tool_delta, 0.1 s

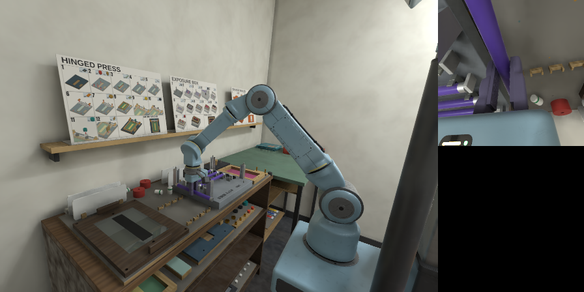R -94 379 778, 0 100 0, -60 0 -80, 14. Base. Camera 1254, 1 21 98, 100 -6 0

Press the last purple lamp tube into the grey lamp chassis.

R489486453500500513486
